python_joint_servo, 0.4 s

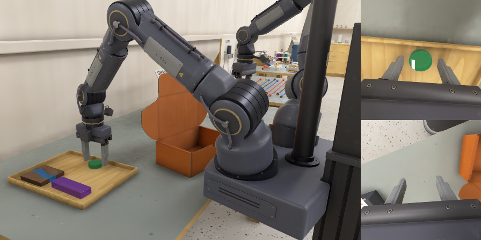R joints -34 4 -41 119 -21 57 4, 342 -289 211, 0 0 -100, 1 100 0, 60. L joints 6 51 -8 83 -20 45 109, 541 283 30, 0 0 -100, -97 -25 0, 68. Torso joints 513. Base. Camera -296 805 462, 64 -72 -29, -74 -67 2
right.servo_j([-0.586, 0.064, -0.723, 2.084, -0.366, 0.988, 0.069])
right.gripper.move(0.060)
left.servo_j([0.097, 0.886, -0.132, 1.448, -0.346, 0.777, 1.894])
left.gripper.move(0.068)
torso.move(0.513)
base.move(0.000, 0.000, 0.000)

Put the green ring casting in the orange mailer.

left.servo_j([0.101, 0.904, -0.137, 1.445, -0.345, 0.760, 1.893])
left.gripper.move(0.028)
